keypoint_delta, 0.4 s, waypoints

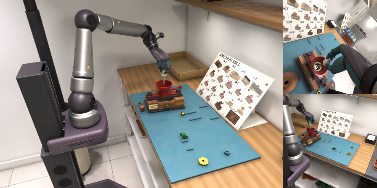R 99 509 1098, 3 100 -3, 68 -5 -73, 16, tips 15 30 124, 24 60 126, 6 62 125, -10 43 56, -22 41 51. Base. Camera 748, -3 51 86, 100 5 0

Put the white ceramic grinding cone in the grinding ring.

R501510499508500492489502512t501510498i499494498m500497499r501499501l501500501 B500500500
